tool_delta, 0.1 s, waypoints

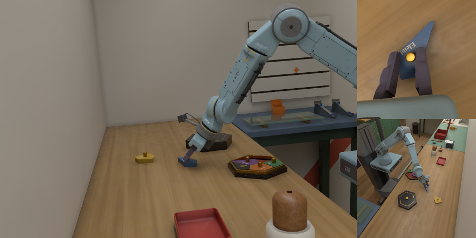R 6 372 1209, -61 78 15, 24 0 97, 24. Camera 404, -1 20 98, 100 7 0

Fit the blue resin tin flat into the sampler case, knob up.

R499500500501500500477
